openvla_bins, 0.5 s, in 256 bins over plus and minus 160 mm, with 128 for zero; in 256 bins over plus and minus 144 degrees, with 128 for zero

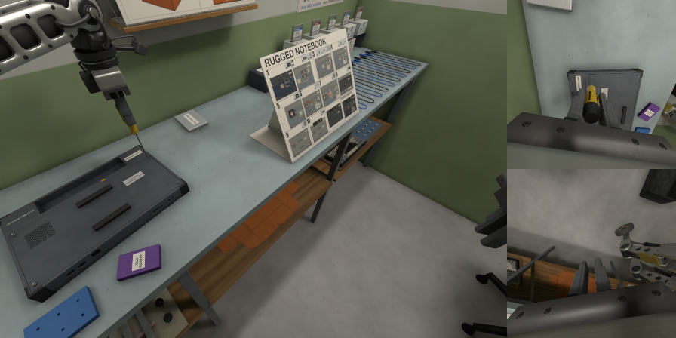R 393 109 349, 0 69 73, -29 70 -66, 13. L -304 -127 510, 0 69 72, 58 59 -56, 24. Base. Camera 1305, 0 -69 -72

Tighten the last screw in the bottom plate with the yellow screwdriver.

128 128 128 128 128 128 31 126 128 128 128 92 90 0 128 128 128
